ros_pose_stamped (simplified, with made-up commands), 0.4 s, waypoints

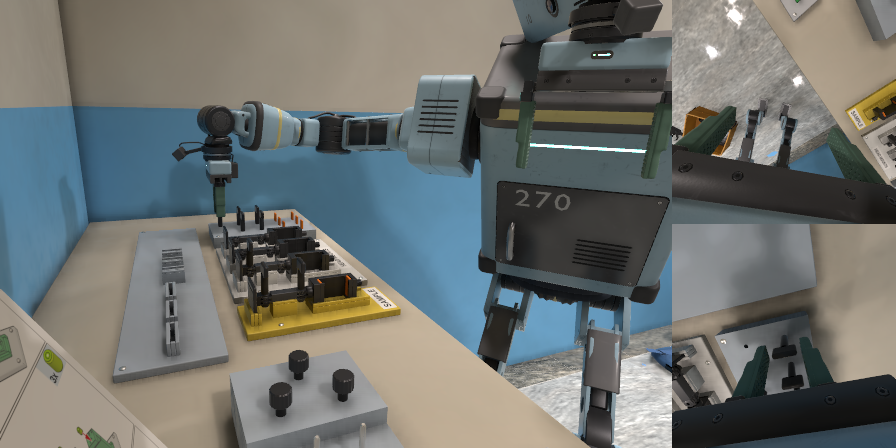R 242 -738 56, 1 -1 -100, -63 -77 0, 38. L 432 -4 250, 0 0 -100, 0 -100 0, 110. Base. Camera 969 -13 300, -84 -47 -27, -49 87 2
right_pose: {position: {x: 0.2415, y: -0.7379, z: 0.0564}, orientation: {x: 0.942, y: -0.336, z: 0.004, w: 0.001}}
right_gripper: {position: 0.0379}
left_pose: {position: {x: 0.4322, y: -0.0041, z: 0.2496}, orientation: {x: -1.000, y: 0.000, z: 0.000, w: 0.000}}
left_gripper: {position: 0.1100}
base: {forward: 0.0000, left: 0.0000, turn_left: 0.000}

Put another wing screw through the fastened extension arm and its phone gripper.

right_pose: {position: {x: 0.2416, y: -0.7379, z: 0.0567}, orientation: {x: 0.942, y: -0.336, z: 0.004, w: 0.001}}
right_gripper: {position: 0.0000}
left_pose: {position: {x: 0.4323, y: -0.0040, z: 0.2496}, orientation: {x: -1.000, y: 0.000, z: 0.000, w: 0.000}}
base: {forward: 0.0002, left: 0.0002, turn_left: 0.000}
